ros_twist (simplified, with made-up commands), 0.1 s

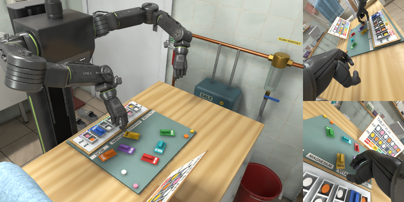R 444 -48 71, -5 1 -100, 98 -18 -6, 23, tips 13 22 104, 20 57 105, 5 57 105, -8 34 55, -18 33 50. L 469 316 131, 0 0 -100, -50 87 0, 10, tips 15 -24 91, 15 -55 92, 5 -36 62, -8 -34 55, -18 -33 50. Base. Camera 967 -589 699, -47 68 -57, 80 60 5

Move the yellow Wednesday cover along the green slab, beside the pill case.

right_twist: {linear: {x: 0.049, y: 0.037, z: 0.000}, angular: {x: 0.05, y: 0.08, z: -1.21}}
right_gripper: {position: 0.023}
right_thumb: {thumb_x: 0.000, thumb_y: 0.000, thumb_z: 0.000}
right_index: {index_x: 0.000, index_y: 0.000, index_z: 0.000}
right_middle: {middle_x: 0.000, middle_y: 0.000, middle_z: 0.000}
right_ring: {ring_x: 0.000, ring_y: 0.000, ring_z: 0.000}
right_little: {little_x: 0.000, little_y: 0.000, little_z: 0.000}
left_twist: {linear: {x: 0.000, y: 0.000, z: 0.000}, angular: {x: 0.00, y: 0.00, z: 0.00}}
left_gripper: {position: 0.010}
left_thumb: {thumb_x: 0.000, thumb_y: 0.000, thumb_z: 0.000}
left_index: {index_x: 0.000, index_y: 0.000, index_z: 0.000}
left_middle: {middle_x: 0.000, middle_y: 0.000, middle_z: 0.000}
left_ring: {ring_x: 0.000, ring_y: 0.000, ring_z: 0.000}
left_little: {little_x: 0.000, little_y: 0.000, little_z: 0.000}
cmd_vel: {linear: {x: 0.000, y: 0.000}, angular: {z: 0.00}}
